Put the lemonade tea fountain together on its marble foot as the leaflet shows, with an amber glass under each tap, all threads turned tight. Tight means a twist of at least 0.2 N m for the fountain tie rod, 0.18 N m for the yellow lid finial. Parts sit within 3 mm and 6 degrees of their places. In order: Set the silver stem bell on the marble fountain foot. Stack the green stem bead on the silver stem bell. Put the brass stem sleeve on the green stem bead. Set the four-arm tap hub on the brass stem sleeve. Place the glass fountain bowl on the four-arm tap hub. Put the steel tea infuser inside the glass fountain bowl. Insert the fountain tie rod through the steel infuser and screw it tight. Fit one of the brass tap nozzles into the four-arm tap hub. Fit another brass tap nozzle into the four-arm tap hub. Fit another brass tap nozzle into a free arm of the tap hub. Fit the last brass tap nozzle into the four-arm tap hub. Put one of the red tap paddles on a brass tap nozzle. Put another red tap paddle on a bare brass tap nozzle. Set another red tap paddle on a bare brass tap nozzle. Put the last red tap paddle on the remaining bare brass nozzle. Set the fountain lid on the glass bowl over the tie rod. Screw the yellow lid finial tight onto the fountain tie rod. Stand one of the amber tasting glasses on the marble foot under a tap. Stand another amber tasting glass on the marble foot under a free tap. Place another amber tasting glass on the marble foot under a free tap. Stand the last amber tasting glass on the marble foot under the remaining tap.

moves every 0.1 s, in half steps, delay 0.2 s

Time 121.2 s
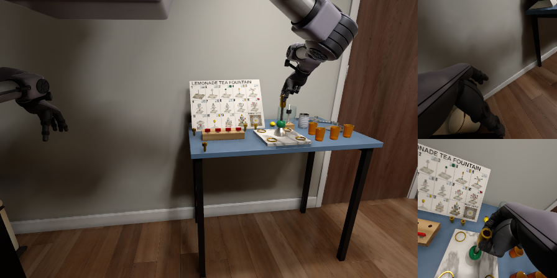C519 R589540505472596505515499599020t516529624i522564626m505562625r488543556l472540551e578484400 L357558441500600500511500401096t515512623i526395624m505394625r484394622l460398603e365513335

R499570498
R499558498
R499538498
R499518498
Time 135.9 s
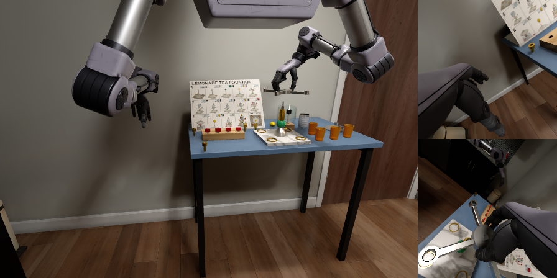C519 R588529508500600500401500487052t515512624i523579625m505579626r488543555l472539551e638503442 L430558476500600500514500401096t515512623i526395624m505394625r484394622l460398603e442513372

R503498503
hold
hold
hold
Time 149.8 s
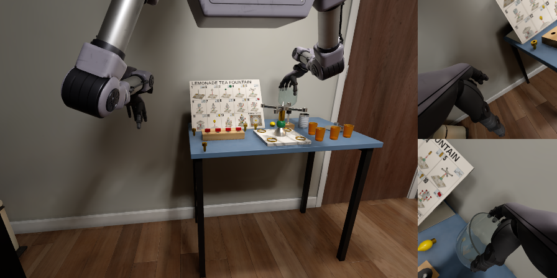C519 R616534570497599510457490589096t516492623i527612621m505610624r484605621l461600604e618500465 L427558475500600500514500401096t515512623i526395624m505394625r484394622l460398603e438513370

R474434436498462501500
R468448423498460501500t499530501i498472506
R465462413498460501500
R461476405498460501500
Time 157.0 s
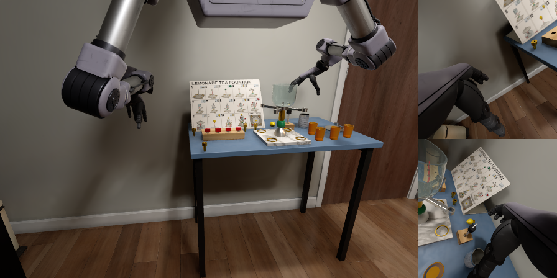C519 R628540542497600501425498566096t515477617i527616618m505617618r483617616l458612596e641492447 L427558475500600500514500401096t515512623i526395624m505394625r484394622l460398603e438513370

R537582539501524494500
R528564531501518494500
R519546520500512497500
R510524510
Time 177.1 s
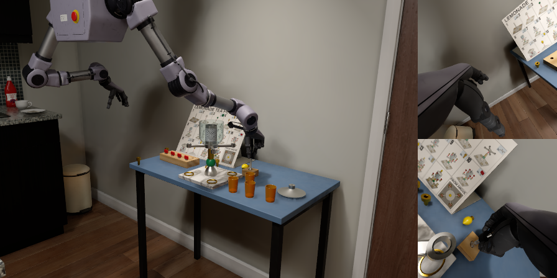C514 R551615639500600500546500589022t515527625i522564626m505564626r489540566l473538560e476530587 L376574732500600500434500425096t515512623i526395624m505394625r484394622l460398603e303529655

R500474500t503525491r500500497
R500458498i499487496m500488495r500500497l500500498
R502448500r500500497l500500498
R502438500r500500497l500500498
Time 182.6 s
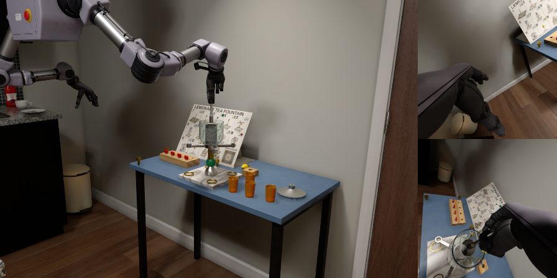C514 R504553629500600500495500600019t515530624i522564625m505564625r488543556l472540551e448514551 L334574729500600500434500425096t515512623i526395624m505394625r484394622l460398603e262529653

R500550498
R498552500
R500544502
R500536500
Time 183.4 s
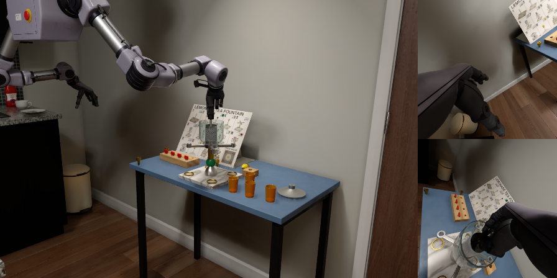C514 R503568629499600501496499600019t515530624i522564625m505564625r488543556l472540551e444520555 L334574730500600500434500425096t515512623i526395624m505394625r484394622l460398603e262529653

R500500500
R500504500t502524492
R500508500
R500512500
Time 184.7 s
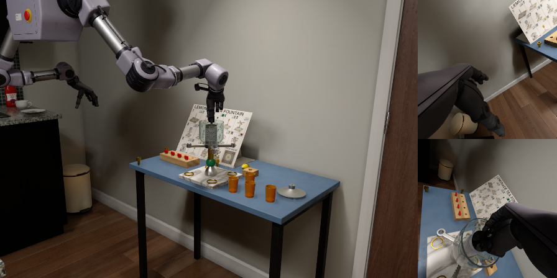C514 R504572629500600501495499600019t514530624i522563625m505564625r488543556l472540551e443521557 L334574730500600500434500425096t515512623i526395624m505394625r484394622l460398603e262529653

hold
Rt505522492i499488496m500488495
R500500498498502500500t504521493m500489495
R500500500496514500500t504520494m500490496
R500500500498550500500t504519494i499489497
R500500498498584500500t503518494
R500500498500600500500m500491496
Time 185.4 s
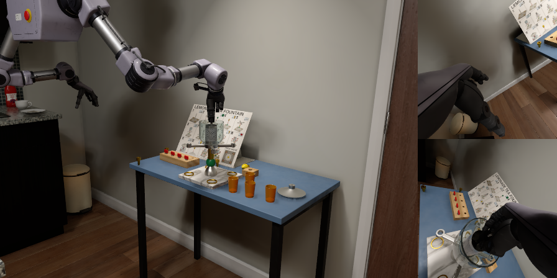C514 R504572630500600499503501600019t515530624i522563625m505564625r488543556l472540551e442521557 L334574730500600500434500425096t515512623i526395624m505394625r484394622l460398603e262529653

R500500498500602498500
R500500498500604498500
R500500498498594498500
R500500498498572498500t502517495
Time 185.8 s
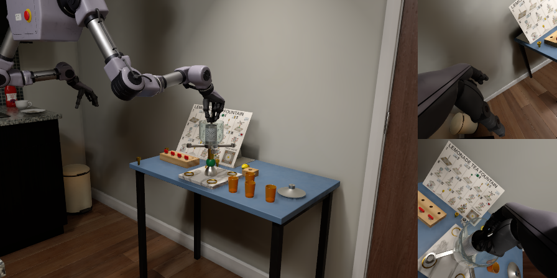C514 R504572630499600500567501575019t516530624i522564626m505565625r488543556l472540551e431528555 L334574730500600500434500425096t515512623i526395624m505394625r484394622l460398603e262529653

R502500496498548498500
R502500496498538500500
R500500496498534500500
R500500496498532500500
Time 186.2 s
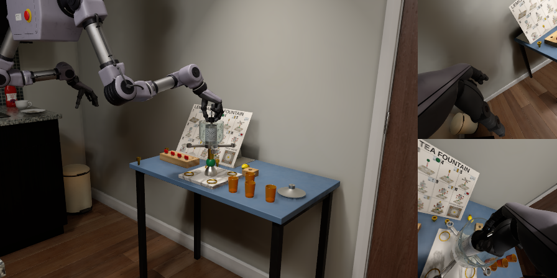C514 R504572630500600501594500535019t517530624i522564626m505564625r488543556l472540551e421535566 L334574730500600500434500425096t515512623i526395624m505394625r484394622l460398603e262529653

R502500496498542500500t500517495
R502500496498568500500
R502500494498590500500
R500500494496600502500
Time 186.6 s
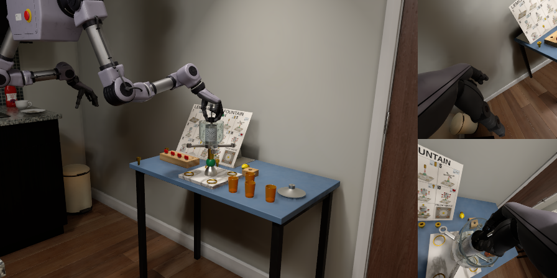C514 R504572630500600501600500507019t517530625i522564626m505564625r488543556l472540551e418537574 L334574730500600500434500425096t515512623i526395624m505394625r484394622l460398603e262529653

R500500494496594502500
R500500498500500500500m500493497
hold
hold
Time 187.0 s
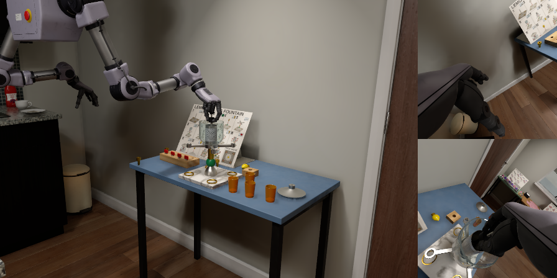C514 R505572630499600501584501446019t516529625i522563626m505563625r488543556l472540551e419536592 L334574730500600500434500425096t515512623i526395624m505394625r484394622l460398603e262529653

hold
hold
Rt499518494
R500500498498500500500
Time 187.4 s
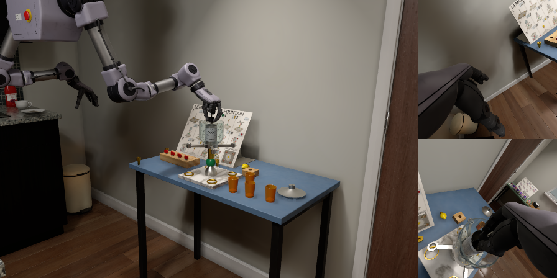C514 R505572630500600501593501464019t516529625i522563626m505563625r488543556l472540551e418537588 L334574730500600500434500425096t515512623i526395624m505394625r484394622l460398603e262529653

R500500498496506500500
R500500498496536500500
R500500498498568502500
R500500496498586502500
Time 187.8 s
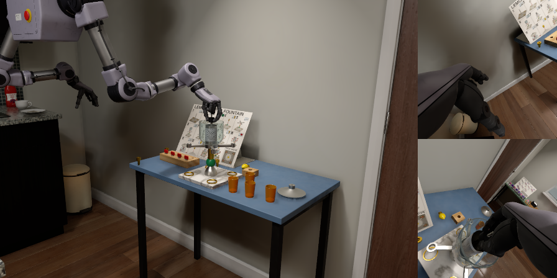C514 R505572630500600500591500460019t516529625i522563626m505563625r488543556l472540551e418537588 L334574730500600500434500425096t515512623i526395624m505394625r484394622l460398603e262529653

R500500496498588500500
R498500496498566500500
R498498496498544500500
R498500496500532502500
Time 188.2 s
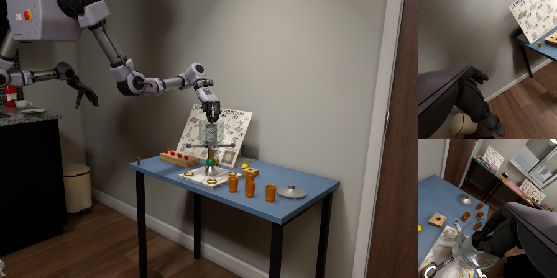C514 R505572630500600500550500414019t514529624i522563625m505564625r488543556l472540551e426531604 L334574730500600500434500425096t515512623i526395624m505394625r484394622l460398603e262529653

R498500496500530502500
R498500496498530502500
R496500498498528500500
R496500498500518500500
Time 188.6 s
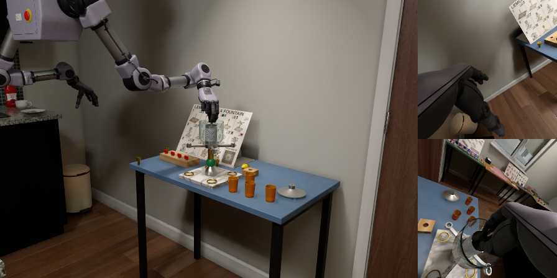C514 R505572630500600500532500405020t514529624i522563625m505563625r488543556l472540551e429528607 L334574730500600500434500425096t515512623i526395624m505394625r484394622l460398603e262529653

R496500498500508502500
hold
hold
R498500498500500500500
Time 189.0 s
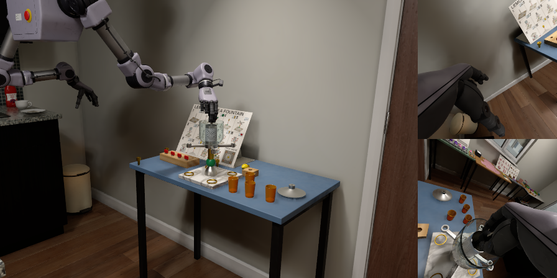C514 R505572630500600499521499402020t514529624i522563625m505563625r488543556l472540551e431526609 L334574730500600500434500425096t515512623i526395624m505394625r484394622l460398603e262529653

hold
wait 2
R498500500500498502500t502516495i500492497m500495498
R498500500500496502500t501507498i500497499m500498499
R498500498500496502500t500499500i500501500m500501500
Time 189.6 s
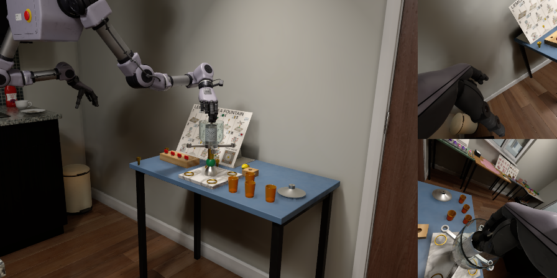C514 R505572630501600499521499402019t514528624i522562625m505563625r488543556l472540551e431525609 L334574730500600500434500425096t515512623i526395624m505394625r484394622l460398603e262529653

hold
R498500500500498502500i500501500m500501500
R498500500500490502500t499500500i500501500m500501500
R500502502500456500500t499499500i500502500m500503500
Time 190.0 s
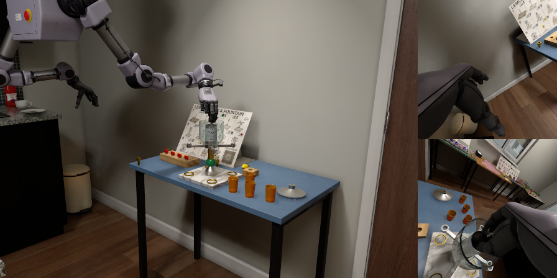C514 R505572629500600499522499403023t515526625i522564625m505564625r488543556l472540551e431526609 L334574730500600500434500425096t515512623i526395624m505394625r484394622l460398603e262529653

R500502502502418500500t500495500i501507500m500506500r500499502l500499502
R498502500500396502500t500495499m500506500r500499505l500499504
R500500500500390500500t501497500r500499506l500499504
R500500500502390500500r500499505l500499505
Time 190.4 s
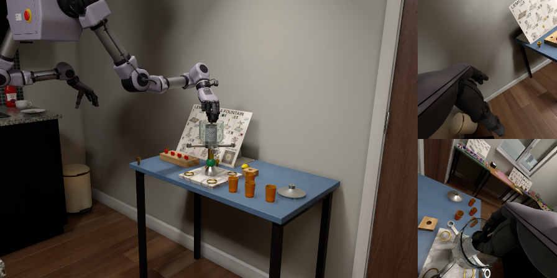C514 R505572630500600500550500414027t514525625i522566625m505567625r488543556l472540551e426530604 L334574730500600500434500425096t515512623i526395624m505394625r484394622l460398603e262529653

R500500500502386500500t501501500r500499505l500499504
R500498500502386500500r500499504l500499504
R500498502502388500500r500499503l500499502
R500498502502388500500
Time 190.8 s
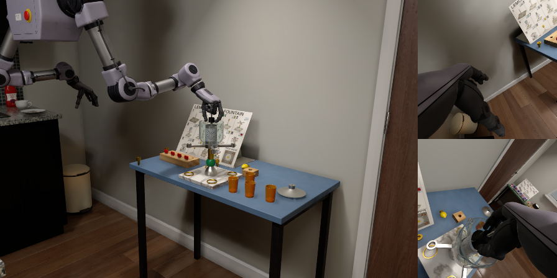C514 R505572630499600499597501475035t515522625i523572626m505571625r489541563l473539557e418537585 L334574729500600500434500425096t515512623i526395624m505394625r484394622l460398603e262529653

R500498502502388500500
R498498500502386500500
R498498500504386502500
R500498500504388502500
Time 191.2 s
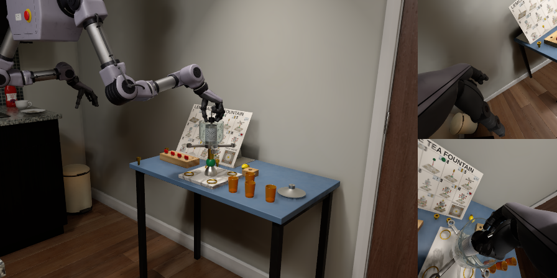C514 R505572630500600498585501552034t515522624i523572626m505571625r489540566l473538559e424534564 L334574729500600500434500425096t515512623i526395624m505394625r484394622l460398603e262529653

R502496500502390502500
R500498500502390502500
R500496500502388502500
R500496500502386502500
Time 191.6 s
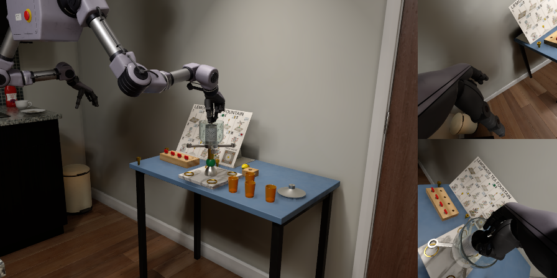C514 R504572630500600498521502598034t515522624i523572626m505571625r489540566l473538559e438524556 L334574729500600500434500425096t515512623i526395624m505394625r484394622l460398603e262529653

R500496502502386504500
R500498502500386504500
R500498502500394502500
R498496502500430502500
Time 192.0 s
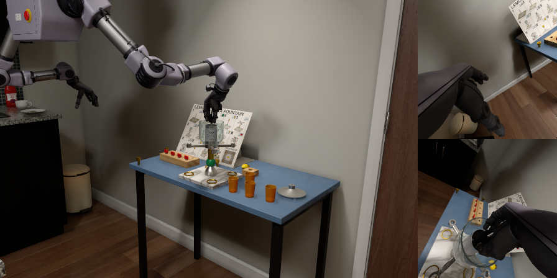C514 R504572630501600499445501583034t515522624i523572626m505571625r489540566l473538559e450518573 L334574729500600500434500425096t515512623i526395624m505394625r484394622l460398603e262529653

R496496502498470502500
hold
R500500500
hold
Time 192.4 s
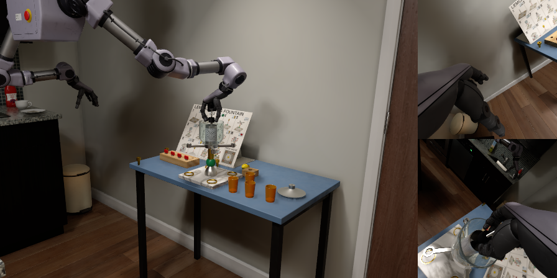C514 R504572630500600500411500546034t515522624i523572626m505571625r489540566l473538559e455512592 L334574730500600500434500425096t515512623i526395624m505394625r484394622l460398603e262529653

hold
Rt500501500i500498500m500499501
R500500502500502500500t500505500i499494500m500496501
hold
R500500500500502500500i499494500m500494500
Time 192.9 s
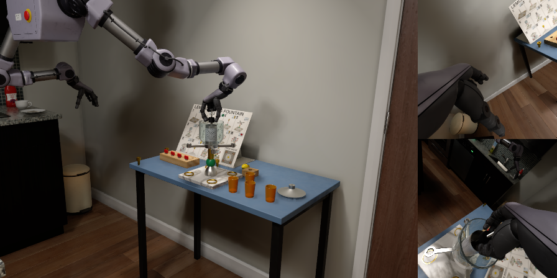C514 R504572630500600499411500546033t515523624i523571626m505571625r489540566l473538559e455512592 L334574730500600500434500425096t515512623i526395624m505394625r484394622l460398603e262529653

Rt500499500i499494500m500494500
R498500500502510500500i499494500m500494500
R500500500500544500500i500498500m500494500
R500500500500582500500m500494500
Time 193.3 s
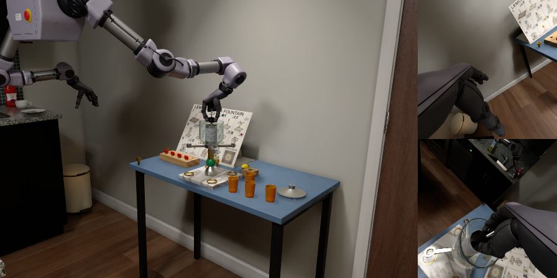C514 R504572630500600500413500549024t515524625i522563626m505563626r489540566l473538559e455512591 L334574730500600500434500425096t515512623i526395624m505394625r484394622l460398603e262529653

R500500500500604500500t500501500i500498499m500499499
R500500500502606500500t501508498i499493498m500496497
R500500500502584500500t501515496i499490497m500493496r500500497l500500498
R502498500502556500500t502520495i499488497m500490496
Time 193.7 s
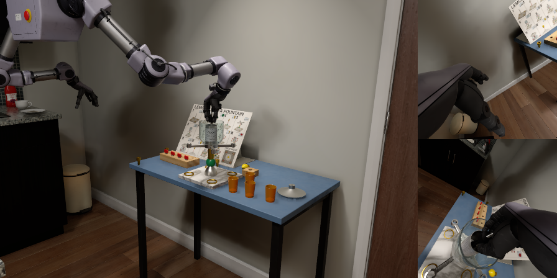C514 R504572630500600498452501588023t515524625i522562626m505562626r489540566l473538559e450518575 L334574730500600500434500425096t515512623i526395624m505394625r484394622l460398603e262529653

R502498500502540498500m500490496r500500497l500500497
R502498500502538498500r500500497
R502498500500538500500i499490496l500500498
R502500500500542500500r500500497l500500498
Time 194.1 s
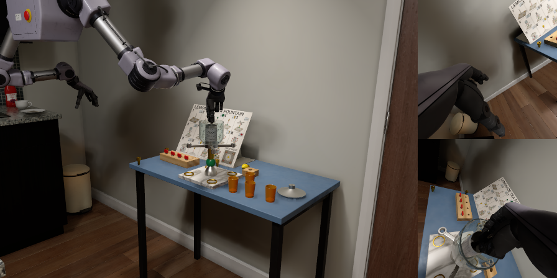C514 R504572630500600499491501600020t515526624i522561626m505561626r489540562l473538556e444521561 L334574730500600500434500425096t515512623i526395624m505394625r484394622l460398603e262529653

R502500500500566498500
R502500498500592498500r500501497l500501498
R500500500500608500500
R502500500500612500500r500501498l500501498
